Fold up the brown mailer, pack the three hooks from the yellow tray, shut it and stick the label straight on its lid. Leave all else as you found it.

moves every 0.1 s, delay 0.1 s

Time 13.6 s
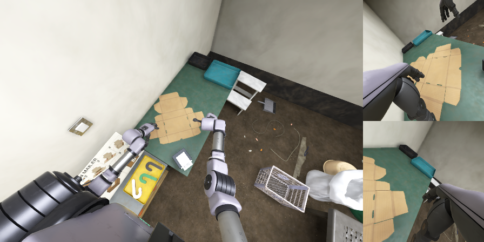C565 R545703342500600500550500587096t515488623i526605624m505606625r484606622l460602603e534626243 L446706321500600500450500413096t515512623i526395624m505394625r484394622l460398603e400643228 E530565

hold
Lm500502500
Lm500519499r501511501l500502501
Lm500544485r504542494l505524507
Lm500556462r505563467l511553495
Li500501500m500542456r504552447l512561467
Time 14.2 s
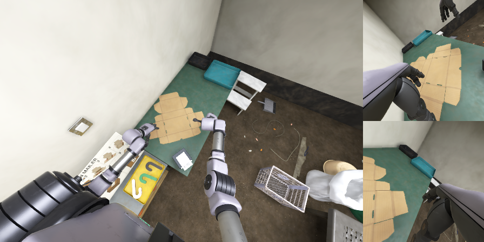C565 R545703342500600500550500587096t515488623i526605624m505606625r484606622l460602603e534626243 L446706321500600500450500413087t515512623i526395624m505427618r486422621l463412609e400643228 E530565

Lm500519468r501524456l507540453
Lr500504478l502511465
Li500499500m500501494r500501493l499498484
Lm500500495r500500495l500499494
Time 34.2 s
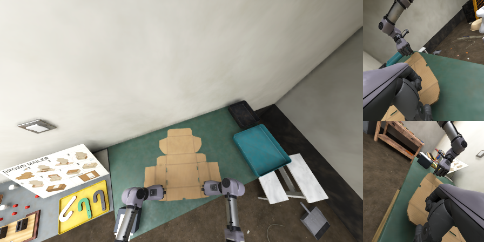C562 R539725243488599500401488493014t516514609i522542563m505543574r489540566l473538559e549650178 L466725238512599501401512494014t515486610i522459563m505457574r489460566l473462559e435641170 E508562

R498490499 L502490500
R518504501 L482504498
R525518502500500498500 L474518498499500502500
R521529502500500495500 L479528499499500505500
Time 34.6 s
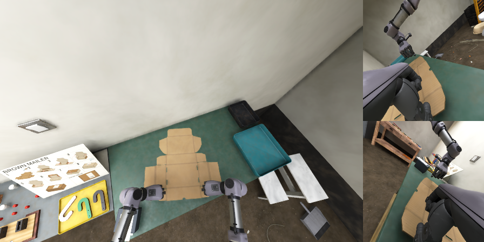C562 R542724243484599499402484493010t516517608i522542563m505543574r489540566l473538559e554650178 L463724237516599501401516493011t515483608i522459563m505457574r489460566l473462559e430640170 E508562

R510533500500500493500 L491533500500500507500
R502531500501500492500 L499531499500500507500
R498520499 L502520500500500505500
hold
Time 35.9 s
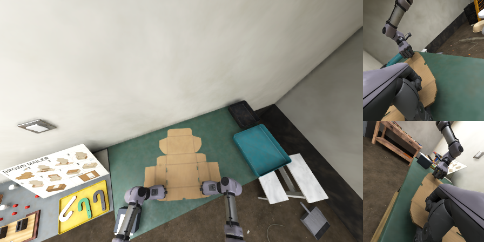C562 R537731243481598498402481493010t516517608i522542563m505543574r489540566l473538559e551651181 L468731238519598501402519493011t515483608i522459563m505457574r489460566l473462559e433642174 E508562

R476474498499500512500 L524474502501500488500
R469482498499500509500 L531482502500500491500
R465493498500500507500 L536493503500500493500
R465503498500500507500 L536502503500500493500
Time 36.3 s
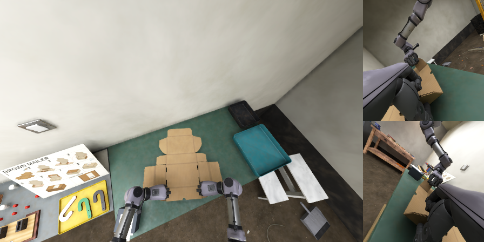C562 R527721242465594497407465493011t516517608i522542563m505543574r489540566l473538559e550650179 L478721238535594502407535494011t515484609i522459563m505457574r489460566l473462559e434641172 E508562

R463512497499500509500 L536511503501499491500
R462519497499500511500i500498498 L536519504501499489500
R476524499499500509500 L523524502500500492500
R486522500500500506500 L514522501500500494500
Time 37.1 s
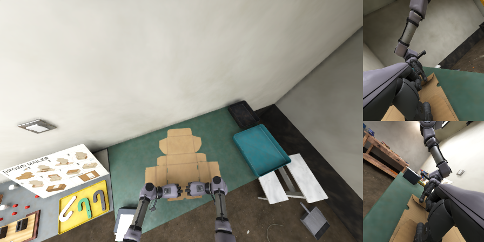C562 R510730241452587497413451494010t516518608i522541563m505544574r489540566l473538559e542651186 L495730240548587504413548493011t516483608i522458563m505457574r489460566l473462559e444646181 E508562

R506487499 L492486499
R516468500500500500500 L483467498500500501500
R529458501500500493500 L471458497499500507500
R536464504500500487500 L464465499499500513500
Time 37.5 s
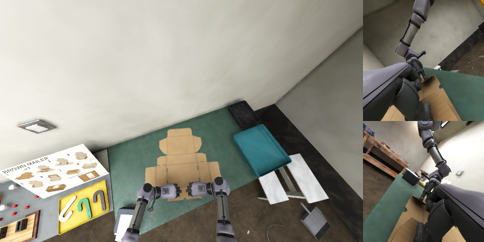C562 R513723241452588497412452494010t516518608i522542564m505544574r489540566l473538559e543650182 L492723240548588504412548494010t516483608i522458563m505457574r489460566l473462559e443644176 E508562

R541478514501500486500 L457478509499500514500
R542491524501500488500 L455491518499500512500
R538502534501499490500 L458502529500500510500
R531508541502500491500 L464508536501500509500
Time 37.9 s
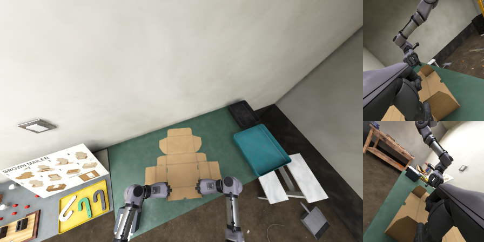C562 R531714248470595498405470494010t516518608i522542564m505544574r489540566l473538559e552651182 L473714244530595502405530493010t515483608i522458563m505457574r489460566l473462559e430642173 E508562

R521513547502500492500 L473513543501500508500
R512515550503500493500 L482515547502500508500
R506516552504500493500 L488516550503500508500
R505515550504501493500 L489516550503499508500
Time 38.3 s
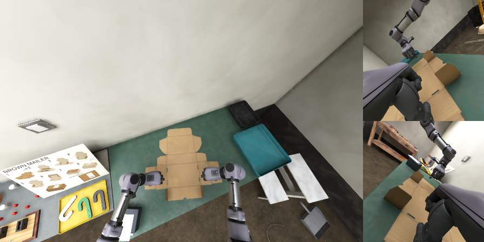C562 R539719264479598500403479493010t516518608i522542564m505544574r489540566l473538559e553652197 L463719259521598503402521494010t515483608i522458563m505457574r489460566l473462559e426646185 E508562

R504515549503501493500 L489516549502499507500
R504516549503500493500 L488516548502500507500
R503517548504500493500 L489517546503500507500
R503519541504500494500 L492519540503500506500
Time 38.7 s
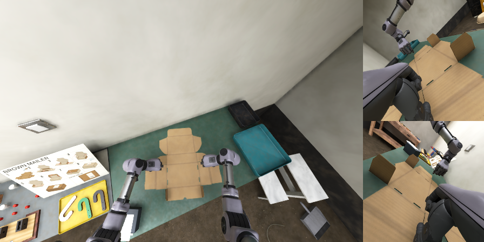C562 R541726286488599505401488493010t516518608i522542564m505544574r489540566l473538559e552650218 L458726280511599506401511494010t515483608i522458563m505457574r489460566l473462559e428651204 E508562

R501523525502500496500 L497523525502500504500
R498524511 L501523511
R494517500 L505516501
R492508497 L507507499
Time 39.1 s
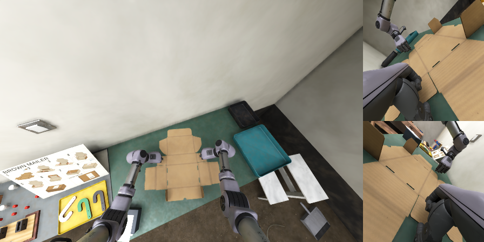C562 R542734298494599508400494492010t516518608i522542564m505544574r489540566l473538559e552643235 L456735292505599509400506494010t515483608i522458563m505457574r489460566l473462559e431652217 E508562

R492501498 L509501501
R492500498 L509501500
R494497498 L507497499
R495492498500500502500 L505492499500500498500
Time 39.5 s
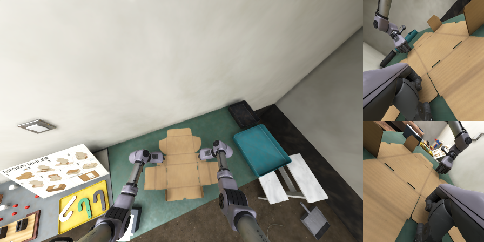C562 R539736297494600508400495492012t516516609i522542564m505544574r489540566l473538559e550644235 L459736292504599509400505494012t516484608i522458563m505457574r489460566l473462559e434652218 E508562

R495486498500500503500 L505486499500500497500
R493481499500500504500 L506481500500500496500
R489477499499500505500 L510477500500500494500
R485476498499500507500 L514475500500500493500
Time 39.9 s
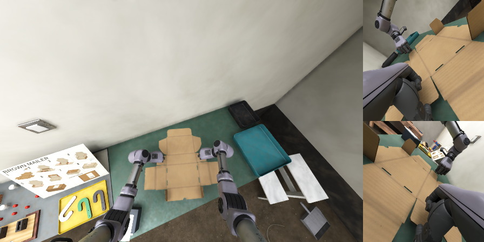C562 R538730297491599508401492492013t516515609i522542564m505544574r489540566l473538559e549646230 L460730292508599509401508494014t516486610i522458563m505457574r489460566l473462559e432652215 E508562

R481476498499499507500 L519474501500500493500
R481479498499499507500 L520478500500501493500
R497491499 L502491499
R518505500 L482505497500500498500
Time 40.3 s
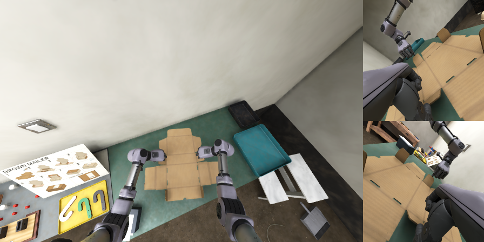C562 R532721297484598508402485492012t517516608i522542564m505544574r489540566l473538559e547647227 L465721292515598510401515494013t516485609i522458563m505457574r489460566l473462559e433652213 E508562

R526518501500500498500 L474518498500500502500
R521527502501500495500 L480528498500500505500
R509533501501500493500 L492532500500499507500
R502531500501501493500 L499531499499499507500
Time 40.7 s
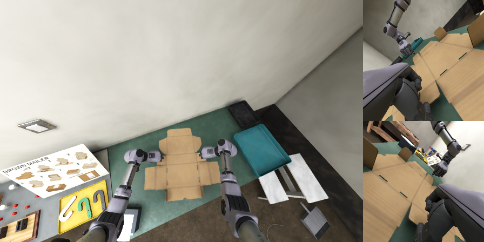C562 R540727297486599508401486492011t516517608i522542564m505544574r489540566l473538559e553645231 L458727292513599510401514495011t515483608i522458563m505457574r489460566l473462559e428651215 E508562

R499520499500501495500 L502520500
L500507500500500502500
hold
hold
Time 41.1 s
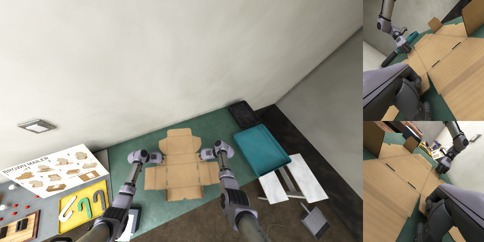C562 R541736297492599508401493493011t516517608i522542564m505544574r489540566l473538559e552643236 L457736291507599509400507494010t516482608i522458563m505457574r489460566l473462559e432652218 E508562

L501500500
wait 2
R500500500
R498500500 L502500500
R488500501500499502500 L511500499500499498500
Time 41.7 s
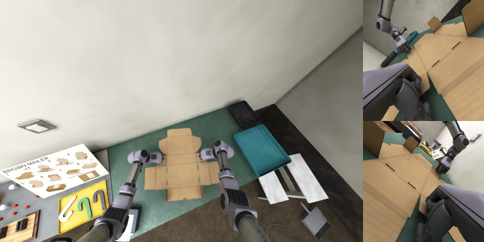C562 R541736297493599508401493493011t516517608i522542564m505544574r489540566l473538559e552643236 L457736291506599509400507494010t515483608i522458563m505457574r489460566l473462559e432652218 E508562

R479498501500498505500 L520498499501499495500
R482489500499498510500 L518490499501499490500
R489479498499498514500 L511479500502501486500
R490471498500498516500 L510471500503502484500
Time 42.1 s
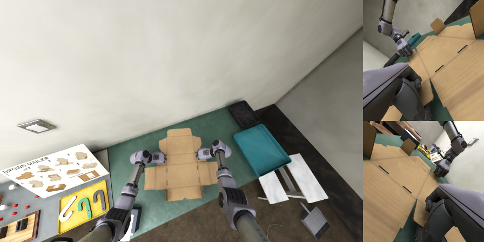C562 R534734297486599507401486491011t516517608i522542564m505544574r489540566l473538559e550643237 L464734291513599510401514493011t515483608i522458563m505457574r489460566l473462559e434652217 E508562

R484470498502498515500 L515470500504502485500
R476474497503499512500 L524474501504501489500
R468482496503499508500 L531482502504501493500
R463493496503499507500 L538493503504501494500
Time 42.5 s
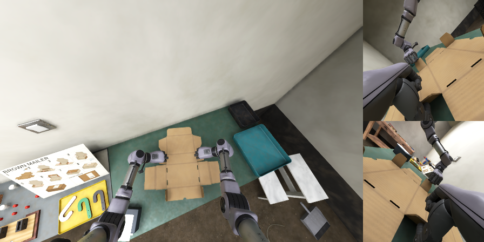C562 R527723297467594509406468488011t516517608i522542564m505544574r489540566l473538559e551645231 L470723292532594514406533496011t515483609i522458563m505457574r489460566l473462559e430652214 E508562

R463503497503499506500 L537504503504501495500
R467514497502499505500 L533514503503500496500
R470521497501499504500 L529520502502500496500
R479524498500500504500 L521523501501500497500
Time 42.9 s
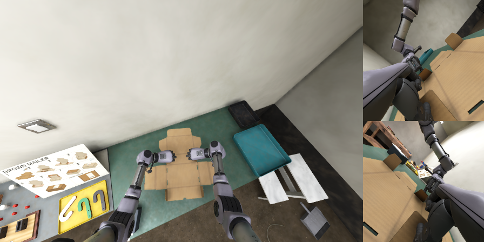C562 R512723295459590512409460485011t516517608i522542564m505544574r489540566l473538559e544645230 L485723293539590519408540499011t515483609i522458563m505457574r489460566l473462559e439652216 E508562

R486522499500500503500 L515522501500501497500
R494513500 L507514501
R498505500 L502506501
R498505496
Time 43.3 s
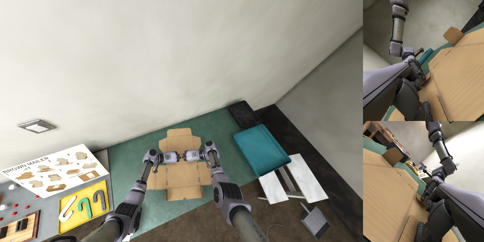C562 R506731295455589512411457485009t517519607i522542564m505544574r489540566l473538559e545639242 L492731294542589519410543500010t516482607i522458563m505457574r489460566l473462559e443652222 E508562

R499503497 L500504498
R502495497 L497496498
R505486496 L493486498500500499500
R509477496500499502500 L490478498500500500500
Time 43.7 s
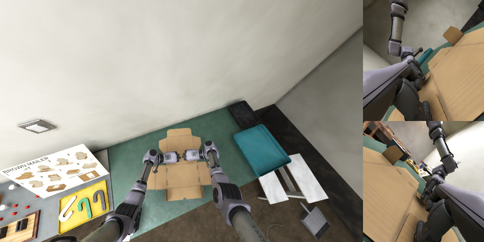C562 R506730296457590512410459486008t517519607i522542564m505544574r489540566l473538559e544641240 L491730293541589519409542500009t515482608i522458563m505457574r489460566l473462559e443652221 E508562

R511475499 L489476499
R520472500500500497500 L481472499500499503500
R532469501500501493500 L468469497499499507500
R543474497498502490500 L459475490497499510500
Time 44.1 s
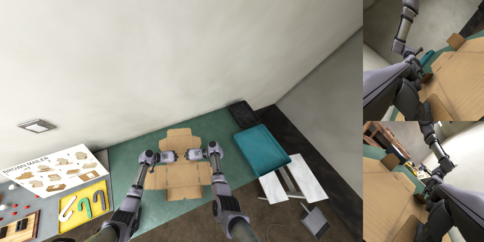C562 R513719295459590513409461485010t516518608i522542564m505544574r489540566l473538559e544647226 L484719293539590519408539499010t515483608i522458563m505457574r489460566l473462559e437652212 E508562

R549485491496502489500 L453486484494499510500
R551497485494501489500 L453498478492498510500
R550505482493501489500 L454504474491499509500
R549511479493501490500 L457511471492499509500
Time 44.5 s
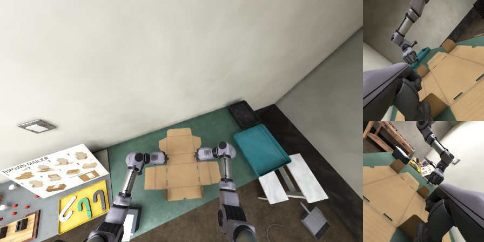C562 R530714292471595509405472488010t516518608i522542564m505544574r489540566l473538559e550649221 L468714287527595513404527495010t515483608i522458563m505457574r489460566l473462559e428651206 E508562

R545517477495501491500 L460517470494499508500
R542522474497500491500 L463522468496500508500
R540524473497500492500 L465524467497500508500
R539526474498500492500 L466527468497500508500
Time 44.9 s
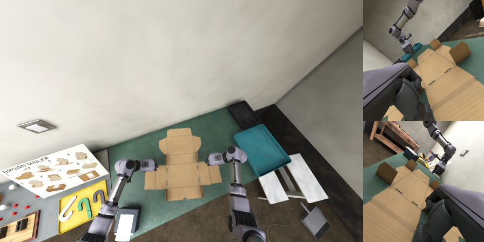C562 R552721281486599502401486491010t516518608i522542564m505544574r489540566l473538559e562650214 L448721272514599504401514492010t515483608i522458563m505457574r489460566l473462559e414647196 E508562

R536527476498500493500 L469528471497500507500
R523528483499500494500 L480528480498500505500
R509528492 L492528490
R496520498 L505520499
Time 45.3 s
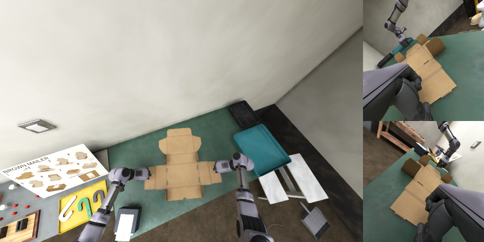C562 R564733273494600499401494492010t516518608i522542564m505544574r489540566l473538559e566649213 L438733262506600501401506492010t515483608i522458563m505457574r489460566l473462559e412645194 E508562

R488509500 L512509501
R488499499500500500500 L512498501500500500500
R494493498500500501500 L507494500500500499500
R496487499500500503500 L505488500500500497500
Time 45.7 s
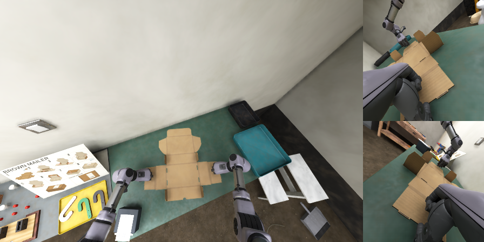C562 R561736272495600500400495492012t516516609i522542564m505544574r489540566l473538559e563650213 L441736262505600501400505492012t515485609i522458563m505457574r489460566l473462559e415647194 E508562

R494482500499500504500 L505481501500500496500
R491478500499500505500 L509476501500500495500
R487475499499500506500 L513474501500500494500
R482474498500500507500 L518474502501500493500
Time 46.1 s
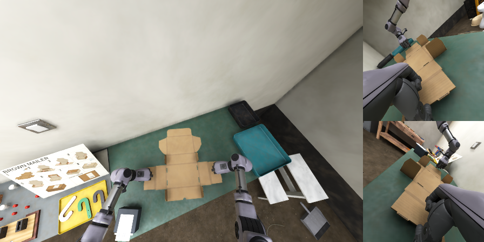C562 R560729272491600499401491492014t516514610i522542564m505544574r489540566l473538559e564650210 L442729262509600501401509492014t516486610i522458563m505457574r489460566l473462559e412645192 E508562

R478476498499500507500 L521475502501500493500
R492487499499500505500 L509486501500500495500
R513500501 L487499499
R526515502500500499500 L475515498500500501500
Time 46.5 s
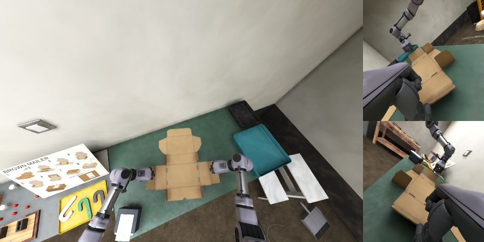C562 R555720272484599499402484492011t516516608i522542564m505544574r489540566l473538559e564651206 L447720262516599502402516492012t516484609i522458563m505457574r489460566l473462559e411644190 E508562

R522525503501500496500 L477526498500500504500
R513533501501499494500 L488533499499500506500
R504534500501500493500 L497534500499500507500
R499524500500500494500 L502524500500500506500
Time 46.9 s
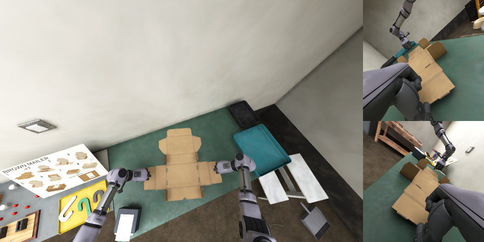C562 R563730273488599499401488491011t516517608i522542564m505544574r489540566l473538559e568649212 L439730262512599501401512492011t515483608i522458563m505457574r489460566l473462559e408644193 E508562

R499511499 L502511499
R499502500 L500502500
hold
hold
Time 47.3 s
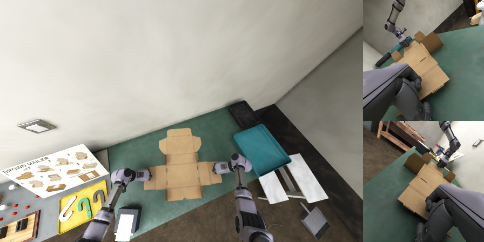C562 R563736272493600499401493491011t516517608i522542564m505544574r489540566l473538559e565649215 L439736262507600501401507492010t515483608i522458563m505457574r489460566l473462559e413646195 E508562

hold
R488500500500500501500 L511500501500500499500
R477497499500500503500 L521497503500500497500
R478481498499500509500 L522481503501500491500
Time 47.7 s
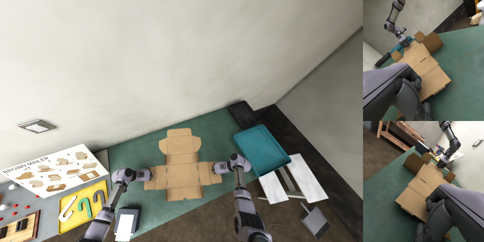C562 R560736273492600499401492491011t516517608i522542564m505544574r489540566l473538559e564649215 L442736262507600501401507492011t516483608i522458563m505457574r489460566l473462559e414646195 E508562

R486464498499500514500 L514464501501500485500
R488456499499500516500 L511456500501500483500
R483457499499500516500 L516456502501500484500
R478460499499500514500 L523459502501500487500
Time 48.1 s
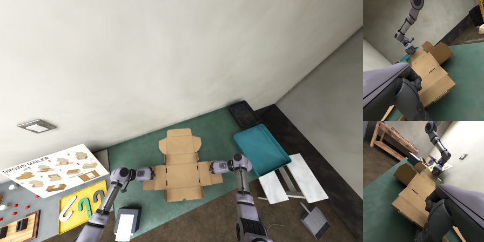C562 R551720272472596498404472492011t516517608i522542564m505544574r489540566l473538559e566650208 L450720263528596503404528492011t515483609i522458563m505457574r489460566l473462559e408643192 E508562

R472463497499500510500 L529463502501500490500
R465467496499500506500 L536468502500500494500
R460473496499500503500 L541473503500500497500
R457480497 L544480504
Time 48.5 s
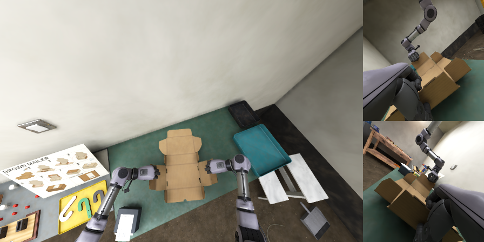C562 R540707271463593497407463492011t516517608i522542564m505544574r489540566l473538559e563651203 L462707264537593503407537492011t515484609i522458563m505457574r489460566l473462559e410643189 E508562

R457486497 L542486505
R469492497 L529492503
R490497500 L510496501
R516499502 L484498498
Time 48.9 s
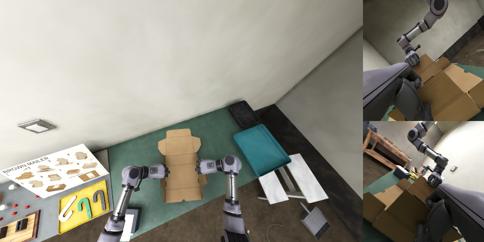C562 R526702270463593497407463492012t516516609i522542564m505544574r489541566l473538559e549652200 L475702265537593503407537492013t515485609i522458564m505457574r489460566l473462559e428648187 E508562

R536498502500500500500 L464498498499500500500i500500499
R542493498504500498500 L457494501497501502500
R536490492509499495500 L464491507495503504500
R518496477518498494500 L483496518490505505500
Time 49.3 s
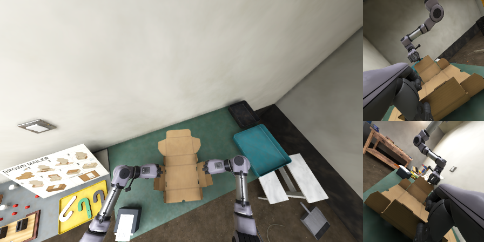C562 R539700270465594500407465491011t516517608i522542564m505544574r489540566l473538559e560652199 L462700265535594500407535492011t515483609i522458563m505457574r489460566l473462559e413644188 E508562

R499504464525497494500 L502503528485508506500
R489509456530497493500 L513507535483509506500i500500501
R487508457531497493500 L515508536482509506500
R487509458531497493500 L514508535482509506500
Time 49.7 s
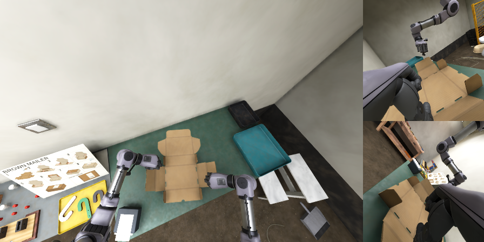C562 R540701257474591532405480477011t516517608i522542564m505544574r489540566l473538559e562649176 L462702276527594478404527496011t515483609i522458563m505457574r489460566l473462559e417649207 E508562

R488510457531497494500 L515507536482509506500
R488510457531497494500 L515508535483510506500
R489509462528497494500 L513507532484509505500
R493506475518498495500 L509504520490506504500
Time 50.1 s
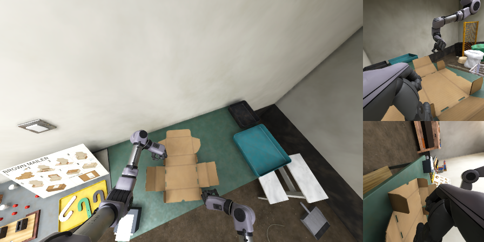C562 R534705239479568570405503469011t516517608i522542564m505544574r489540566l473538559e554634144 L468705290514585449402519504011t515483609i522458564m505457574r489460566l473462559e437647242 E508562

R497503490 L503501509
hold
hold
L500501500
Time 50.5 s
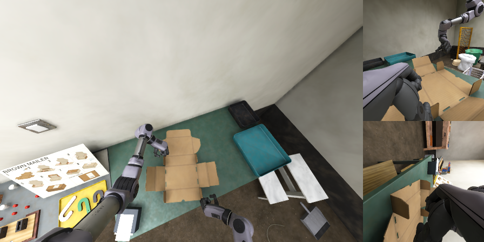C562 R534705236480564574405508468011t516517608i522542564m505544574r489540566l473538559e553631141 L469705292511584446402517506011t515483609i522458564m505457574r489460566l473462559e440645247 E508562

hold
hold
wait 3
R499500500
hold
